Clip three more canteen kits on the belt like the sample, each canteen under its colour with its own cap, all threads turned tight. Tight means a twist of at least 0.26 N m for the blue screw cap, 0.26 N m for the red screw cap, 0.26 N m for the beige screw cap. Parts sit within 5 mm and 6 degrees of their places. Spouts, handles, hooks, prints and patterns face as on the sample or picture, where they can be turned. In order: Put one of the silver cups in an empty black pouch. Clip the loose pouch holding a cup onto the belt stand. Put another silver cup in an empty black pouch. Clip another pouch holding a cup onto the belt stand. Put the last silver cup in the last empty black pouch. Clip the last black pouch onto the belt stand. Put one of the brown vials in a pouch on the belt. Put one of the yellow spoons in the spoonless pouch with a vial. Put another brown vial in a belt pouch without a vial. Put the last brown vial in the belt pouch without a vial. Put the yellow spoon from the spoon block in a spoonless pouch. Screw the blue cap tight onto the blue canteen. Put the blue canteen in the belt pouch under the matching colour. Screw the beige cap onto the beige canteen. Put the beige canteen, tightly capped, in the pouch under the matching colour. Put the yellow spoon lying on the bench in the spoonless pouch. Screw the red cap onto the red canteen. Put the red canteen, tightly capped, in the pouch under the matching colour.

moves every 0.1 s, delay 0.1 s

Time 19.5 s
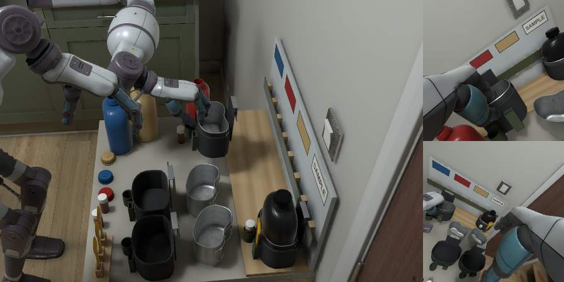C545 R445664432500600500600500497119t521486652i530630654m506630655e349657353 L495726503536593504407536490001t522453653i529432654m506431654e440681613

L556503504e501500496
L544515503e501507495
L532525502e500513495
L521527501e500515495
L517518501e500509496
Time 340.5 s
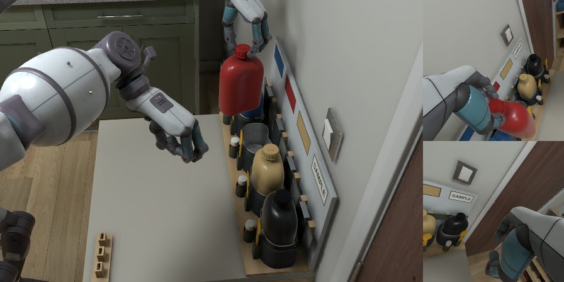C545 R486684426512599491581485443011t524536633i526580636m509554593e403618345 L523673518500600497412501548033t530468653i534413654m509417654e407625596

L507501492500479500500e506496490
L507502493500479500500e507495488
L508503494500479500500
L508503494500480500500
L507503493500480500500e511498484
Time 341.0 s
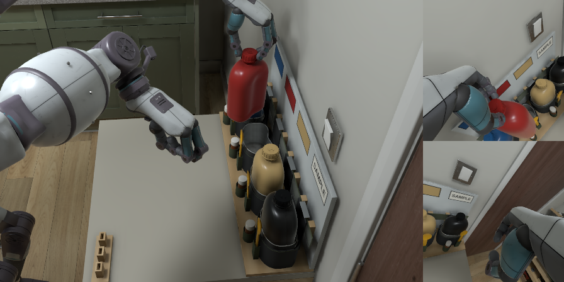C545 R486684426512599491581485443011t524536633i526580636m509554593e403618345 L527674515500600496401501514033t530468653i534413654m509417654e410623591

L507503493500479500500e512501484
L508504494501479500500e512497480
L508503494501479500500e510490476
L507503493500480500500
L507502492500480500500
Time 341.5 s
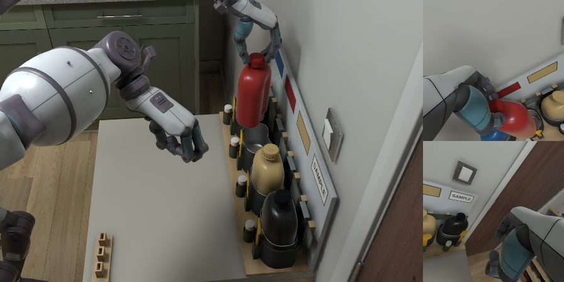C545 R486684426512599491581485443011t524536633i526580636m509554593e403618345 L531677512500600496402500479033t530468653i534413654m509417654e415621582

L508503493501480500500
L508503494501479500500
L508504494500479500500e511494470
L507505493500480500500e511495469
L506508493500482500500e511499472
